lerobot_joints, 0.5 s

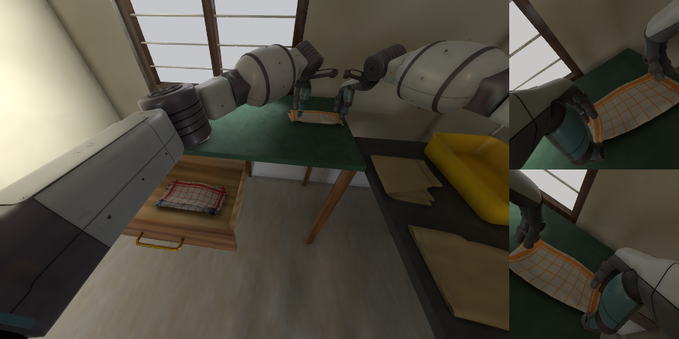R joints 128 38 -95 64 -104 54 -148, 1025 -291 868, 0 3 -100, 100 1 1, 49, tips 21 23 154, 30 93 155, 6 93 155. L joints 120 5 -77 52 50 -69 51, 1024 -108 870, 2 -3 -100, -100 0 -2, 49, tips 21 -23 153, 30 -93 154, 6 -93 154. Torso joints 286. Base. Head 7 46. Camera 256 10 1237, 69 8 -72, 12 -99 0
{"right_j1.pos": 128.1, "right_j2.pos": 38.1, "right_j3.pos": -95.0, "right_j4.pos": 64.0, "right_j5.pos": -103.8, "right_j6.pos": 53.6, "right_j7.pos": -148.4, "right_grip.pos": 42, "right_thumb_x.pos": 21.1, "right_thumb_y.pos": 23.1, "right_thumb_z.pos": 153.6, "right_index_x.pos": 29.7, "right_index_y.pos": 92.9, "right_index_z.pos": 154.9, "right_middle_x.pos": 5.8, "right_middle_y.pos": 93.2, "right_middle_z.pos": 154.8, "left_j1.pos": 119.9, "left_j2.pos": 4.6, "left_j3.pos": -77.2, "left_j4.pos": 52.3, "left_j5.pos": 50.5, "left_j6.pos": -69.0, "left_j7.pos": 50.8, "left_grip.pos": 42, "left_thumb_x.pos": 21.1, "left_thumb_y.pos": -23.3, "left_thumb_z.pos": 153.1, "left_index_x.pos": 29.6, "left_index_y.pos": -93.2, "left_index_z.pos": 154.1, "left_middle_x.pos": 5.7, "left_middle_y.pos": -93.0, "left_middle_z.pos": 154.1, "t1.pos": 286.2, "forward.pos": 0.0, "left.pos": 0.0, "turn_left.pos": 0.0, "pan.pos": 6.8, "tilt.pos": 45.8}

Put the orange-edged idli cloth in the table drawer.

{"right_j1.pos": 127.6, "right_j2.pos": 38.9, "right_j3.pos": -95.7, "right_j4.pos": 65.9, "right_j5.pos": -106.1, "right_j6.pos": 53.0, "right_j7.pos": -144.7, "right_grip.pos": 42, "right_thumb_x.pos": 21.3, "right_thumb_y.pos": 22.9, "right_thumb_z.pos": 153.6, "right_index_x.pos": 29.7, "right_index_y.pos": 93.4, "right_index_z.pos": 154.8, "right_middle_x.pos": 5.8, "right_middle_y.pos": 93.2, "right_middle_z.pos": 154.7, "left_j1.pos": 119.1, "left_j2.pos": 4.7, "left_j3.pos": -77.2, "left_j4.pos": 52.3, "left_j5.pos": 50.4, "left_j6.pos": -67.8, "left_j7.pos": 49.6, "left_grip.pos": 42, "left_thumb_x.pos": 21.2, "left_thumb_y.pos": -23.1, "left_thumb_z.pos": 153.2, "left_index_x.pos": 29.6, "left_index_y.pos": -93.2, "left_index_z.pos": 154.1, "left_middle_x.pos": 5.7, "left_middle_y.pos": -93.1, "left_middle_z.pos": 154.0, "t1.pos": 286.2, "forward.pos": 0.1, "left.pos": 0.0, "turn_left.pos": 0.0, "pan.pos": 6.8, "tilt.pos": 45.8}
